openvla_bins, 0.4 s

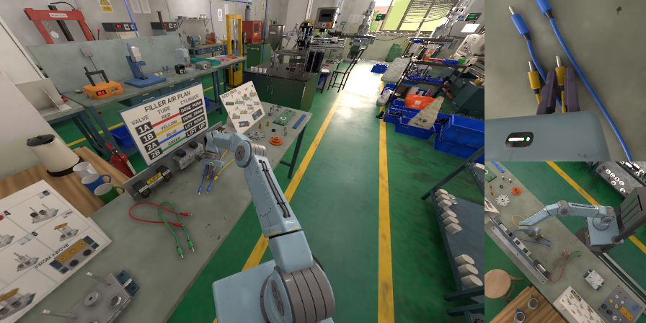R -188 69 871, -21 97 7, -94 -22 26, 12. Camera 643, 0 -75 -66

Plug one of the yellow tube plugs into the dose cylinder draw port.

130 92 100 130 130 132 0
